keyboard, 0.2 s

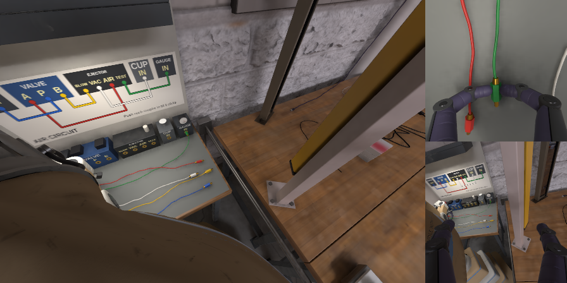R 331 127 12, -49 44 76, 87 27 41, 126, tips 0 -74 146, 0 74 147. L -538 668 231, 0 100 -1, 44 0 -90, 10, tips 0 13 131, 0 -13 131. Base. Head 27 51. Camera 671, 0 78 63, 100 0 0

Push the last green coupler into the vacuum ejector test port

L> r6 x10 thumb 0 1 -1 index 0 1 -3
